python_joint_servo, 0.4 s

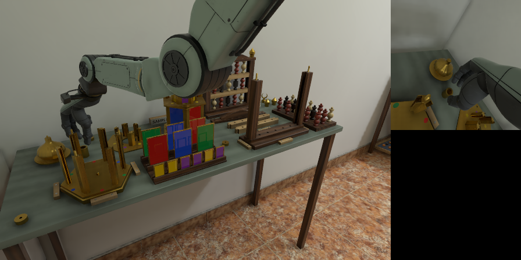R joints -12 31 57 6 -52 -10, 757 180 71, 0 0 -100, 94 34 0, 37, tips 20 28 149, 30 84 150, 8 85 149, -13 48 80. Torso joints 722. Base. Camera -10 302 423, 71 -55 -43, -61 -79 -1
arm.servo_j([-0.207, 0.541, 1.003, 0.108, -0.909, -0.180])
arm.gripper.move(0.037)
arm.move_thumb(0.020, 0.028, 0.149)
arm.move_index(0.030, 0.084, 0.150)
arm.move_middle(0.008, 0.085, 0.149)
arm.move_ring(-0.013, 0.048, 0.080)
torso.move(0.722)
base.move(0.000, 0.000, 0.000)

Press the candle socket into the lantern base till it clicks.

arm.servo_j([-0.208, 0.561, 0.872, 0.120, -0.791, -0.197])
arm.gripper.move(0.038)
arm.move_ring(-0.013, 0.049, 0.080)
